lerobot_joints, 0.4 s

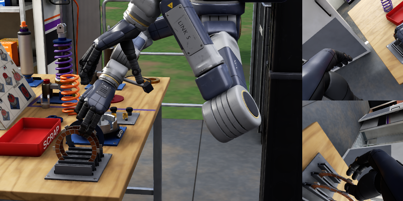R joints 3 69 -93 93 37 -52 1, 431 169 128, 50 0 -86, 0 100 -1, 14, tips 15 33 125, 24 62 125, 6 61 125, -10 40 66, -21 39 59. L joints -85 -66 143 127 86 -111 15, 305 369 328, 0 0 -100, -100 0 0, 96, tips 15 12 123, 21 -106 124, 4 -106 125, -13 -107 122, -28 -104 102. Torso joints 566. Base. Camera 61 1433 603, 14 -95 -29, -99 -15 -1
{"right_j1.pos": 3.2, "right_j2.pos": 68.8, "right_j3.pos": -93.0, "right_j4.pos": 92.6, "right_j5.pos": 37.5, "right_j6.pos": -51.7, "right_j7.pos": 1.2, "right_grip.pos": 14, "right_thumb_x.pos": 15.1, "right_thumb_y.pos": 32.7, "right_thumb_z.pos": 124.6, "right_index_x.pos": 23.9, "right_index_y.pos": 61.6, "right_index_z.pos": 125.1, "right_middle_x.pos": 6.0, "right_middle_y.pos": 61.0, "right_middle_z.pos": 125.4, "right_ring_x.pos": -9.7, "right_ring_y.pos": 40.3, "right_ring_z.pos": 65.9, "right_little_x.pos": -21.1, "right_little_y.pos": 39.2, "right_little_z.pos": 59.4, "left_j1.pos": -84.5, "left_j2.pos": -66.3, "left_j3.pos": 142.9, "left_j4.pos": 126.9, "left_j5.pos": 85.8, "left_j6.pos": -110.7, "left_j7.pos": 15.4, "left_grip.pos": 100, "left_thumb_x.pos": 15.0, "left_thumb_y.pos": 12.0, "left_thumb_z.pos": 123.1, "left_index_x.pos": 21.1, "left_index_y.pos": -105.7, "left_index_z.pos": 124.2, "left_middle_x.pos": 4.0, "left_middle_y.pos": -106.2, "left_middle_z.pos": 125.3, "left_ring_x.pos": -12.5, "left_ring_y.pos": -106.9, "left_ring_z.pos": 121.5, "left_little_x.pos": -28.1, "left_little_y.pos": -104.4, "left_little_z.pos": 102.2, "t1.pos": 565.8, "forward.pos": 0.0, "left.pos": 0.0, "turn_left.pos": 0.0}

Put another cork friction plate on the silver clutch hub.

{"right_j1.pos": 3.4, "right_j2.pos": 68.0, "right_j3.pos": -93.5, "right_j4.pos": 91.4, "right_j5.pos": 37.1, "right_j6.pos": -50.4, "right_j7.pos": 0.6, "right_grip.pos": 14, "right_thumb_x.pos": 15.4, "right_thumb_y.pos": 32.7, "right_thumb_z.pos": 124.6, "right_index_x.pos": 23.9, "right_index_y.pos": 61.7, "right_index_z.pos": 125.1, "right_middle_x.pos": 6.0, "right_middle_y.pos": 61.1, "right_middle_z.pos": 125.3, "right_ring_x.pos": -9.7, "right_ring_y.pos": 40.3, "right_ring_z.pos": 65.4, "right_little_x.pos": -21.7, "right_little_y.pos": 39.3, "right_little_z.pos": 58.7, "left_j1.pos": -84.5, "left_j2.pos": -66.4, "left_j3.pos": 142.9, "left_j4.pos": 126.9, "left_j5.pos": 85.8, "left_j6.pos": -110.7, "left_j7.pos": 15.4, "left_grip.pos": 100, "left_thumb_x.pos": 15.0, "left_thumb_y.pos": 12.0, "left_thumb_z.pos": 123.1, "left_index_x.pos": 21.1, "left_index_y.pos": -105.7, "left_index_z.pos": 124.2, "left_middle_x.pos": 4.0, "left_middle_y.pos": -106.2, "left_middle_z.pos": 125.3, "left_ring_x.pos": -12.5, "left_ring_y.pos": -106.9, "left_ring_z.pos": 121.5, "left_little_x.pos": -28.1, "left_little_y.pos": -104.4, "left_little_z.pos": 102.2, "t1.pos": 565.6, "forward.pos": 0.0, "left.pos": 0.0, "turn_left.pos": 0.0}
